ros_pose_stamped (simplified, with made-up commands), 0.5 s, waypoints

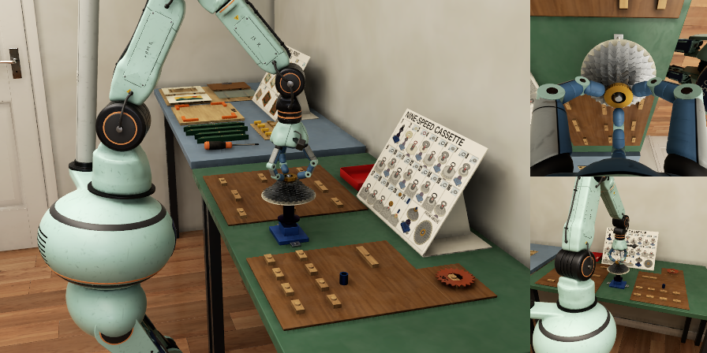R 353 -148 158, 0 2 -100, -77 64 1, 42, tips 0 -30 132, 25 14 132, -25 14 133. Base. Camera -362 -1550 718, 40 86 -33, 91 -42 -1
pose: {position: {x: 0.3535, y: -0.1476, z: 0.1581}, orientation: {x: -0.426, y: 0.905, z: 0.009, w: 0.002}}
gripper: {position: 0.0424}
thumb: {thumb_x: 0.0000, thumb_y: -0.0296, thumb_z: 0.1322}
index: {index_x: 0.0251, index_y: 0.0143, index_z: 0.1323}
middle: {middle_x: -0.0254, middle_y: 0.0145, middle_z: 0.1328}
base: {forward: 0.0000, left: 0.0000, turn_left: 0.000}

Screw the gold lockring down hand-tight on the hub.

pose: {position: {x: 0.3538, y: -0.1471, z: 0.1582}, orientation: {x: -0.424, y: 0.906, z: 0.009, w: 0.002}}
gripper: {position: 0.0191}
thumb: {thumb_x: 0.0000, thumb_y: -0.0222, thumb_z: 0.1312}
index: {index_x: 0.0171, index_y: 0.0096, index_z: 0.1303}
middle: {middle_x: -0.0162, middle_y: 0.0101, middle_z: 0.1303}
base: {forward: -0.0004, left: -0.0001, turn_left: 0.000}
